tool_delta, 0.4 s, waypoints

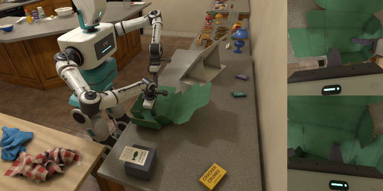R 9 766 857, 9 97 23, -33 24 -91, 0. L 29 691 996, -3 97 -24, -21 -24 -95, 0. Base. Camera 781, -4 59 81, 100 7 0

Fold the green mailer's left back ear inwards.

R500504513500500500501 L565432488487509477501 B500500500
